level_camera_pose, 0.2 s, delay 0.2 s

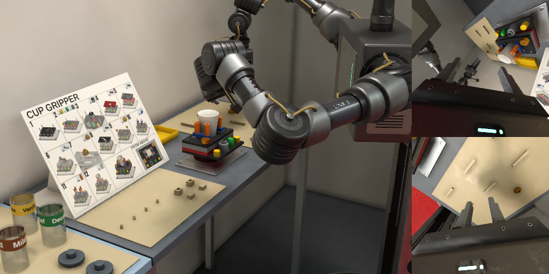R 112 557 1852, 0 100 0, -44 0 90, 36. L 70 469 1455, 28 52 81, -91 41 6, 86. Base. Camera 728, 0 38 92, 100 0 0
R528639713500600500456500590036 L518617614528552581409541506086 B500500500

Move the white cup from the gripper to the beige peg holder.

L515618632534565568406527522086
